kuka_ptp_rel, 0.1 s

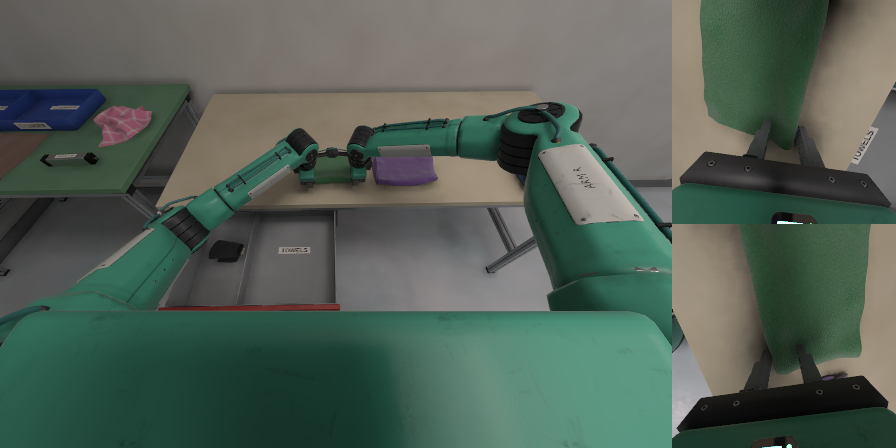R joints 86 17 -114 75 75 -56 -27, 718 -68 820, 30 2 -95, 95 6 30, 38. L joints 53 18 -59 79 38 -86 -39, 707 96 821, 31 1 -95, -95 -5 -31, 38. Torso joints 651. Base. Head 0 57. Camera 126 0 1428, 54 0 -84, 0 -100 0

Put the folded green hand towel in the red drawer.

R: PTP_REL {A1 0.04, A2 0.15, A3 -0.58, A4 1.01, A5 -2.93, A6 0.98, A7 2.53}
R: GRIP(30.1)
L: PTP_REL {A1 -0.38, A2 0.30, A3 -0.35, A4 0.81, A5 -1.69, A6 1.31, A7 0.68}
L: GRIP(30.7)
